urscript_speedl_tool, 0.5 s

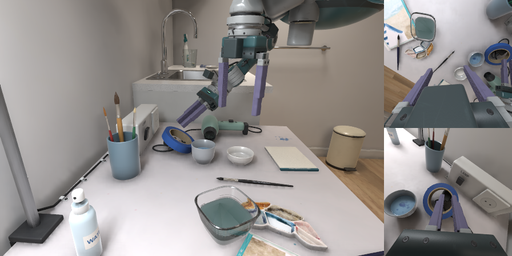R -29 224 669, -74 61 -29, -50 -19 85, 18. L 101 114 458, 0 100 0, -65 0 76, 80. Camera 1057, 0 34 94, 100 -1 0

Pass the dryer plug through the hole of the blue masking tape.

speedl(in_tool([-0.021, -0.035, -0.008, -0.39, -0.37, 0.79]), a=5) # right
rq_move(198) # right
speedl(in_tool([0.000, 0.000, 0.000, 0.00, 0.00, 0.00]), a=5) # left
rq_move(0) # left
